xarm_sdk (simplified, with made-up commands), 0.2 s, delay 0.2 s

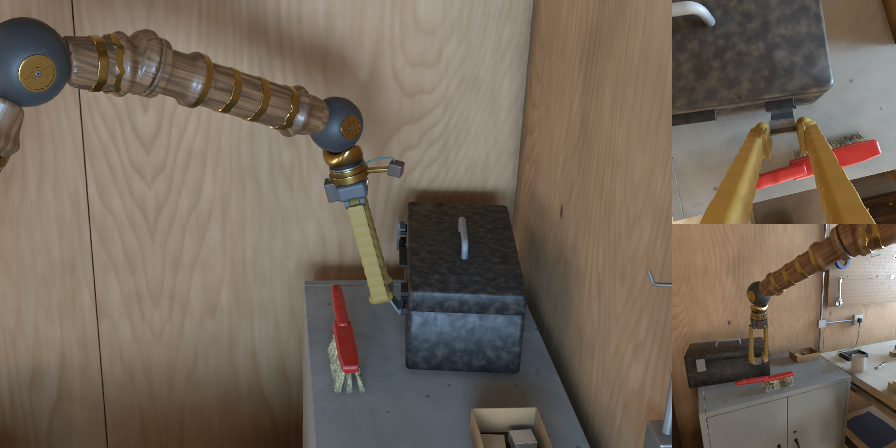R 906 413 136, 27 -3 -96, -11 -99 0, 36. Camera 703 -1391 1089, 6 91 -42, 100 -6 2
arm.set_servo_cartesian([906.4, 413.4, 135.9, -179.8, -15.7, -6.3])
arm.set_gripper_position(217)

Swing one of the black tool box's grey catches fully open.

arm.set_servo_cartesian([893.1, 414.8, 109.7, -179.9, -15.1, -6.3])
arm.set_gripper_position(0)
